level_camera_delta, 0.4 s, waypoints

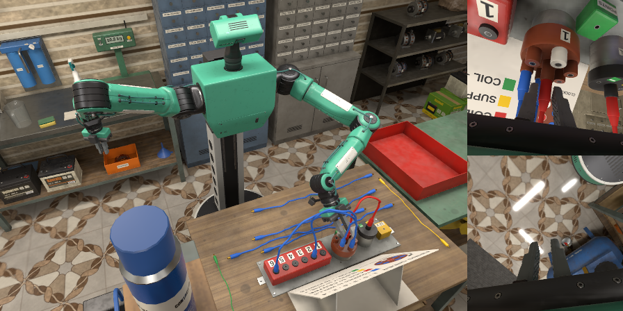R -628 888 1093, 0 100 0, 99 -1 -15, 17. L 391 994 696, 41 71 -57, 81 0 58, 21. Base. Camera 1128, -2 65 76, 100 3 0

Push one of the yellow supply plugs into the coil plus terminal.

R500500500 L485465525500501500500 B500500500
